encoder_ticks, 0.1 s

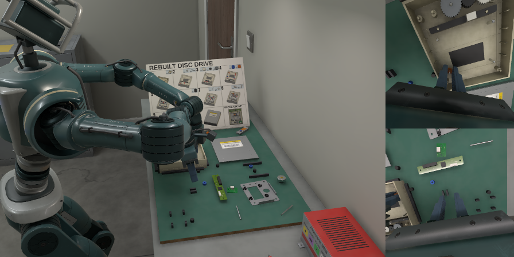R joints 110 63 -123 127 -102 72 84, 390 -269 92, 17 -6 -98, -34 -94 0, 22. L joints 86 -12 -104 56 -86 77 18, 476 -116 39, 0 0 -100, 77 64 0, 12. Torso joints 407. Base. Camera -63 -1109 762, 42 78 -47, 87 -49 -3
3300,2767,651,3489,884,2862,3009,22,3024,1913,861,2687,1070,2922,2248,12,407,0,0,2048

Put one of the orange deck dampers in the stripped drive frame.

3301,2767,651,3489,884,2863,3008,23,3024,1913,861,2688,1070,2921,2248,27,407,0,0,2048
